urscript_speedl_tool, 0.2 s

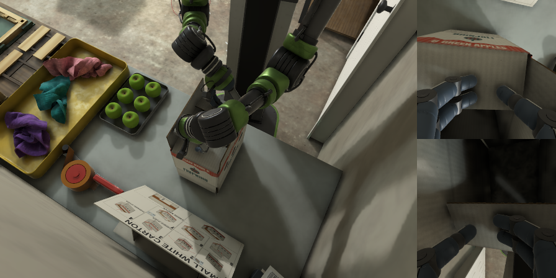R 50 794 495, 20 94 -26, -87 30 39, 22, tips 0 -21 146, 12 17 146, -12 20 147. L -53 797 374, -2 99 14, -89 -8 44, 23, tips 0 21 145, 12 -20 147, -12 -18 146. Base. Camera 1062, -1 90 44, 100 1 0

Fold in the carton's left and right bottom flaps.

speedl(in_tool([0.049, 0.020, 0.108, -0.38, 0.18, -0.04]), a=5) # right
rq_move(205) # right
set_thumb([0.000, 0.000, 0.000]) # right
set_index([0.000, 0.000, 0.000]) # right
set_middle([0.000, 0.000, 0.000]) # right
speedl(in_tool([-0.057, -0.007, 0.097, 0.05, -0.16, 0.00]), a=5) # left
rq_move(207) # left
set_thumb([0.000, 0.000, 0.000]) # left
set_index([0.000, 0.000, 0.000]) # left
set_middle([0.000, 0.000, 0.000]) # left
set_base([0.000, 0.000, 0.00])
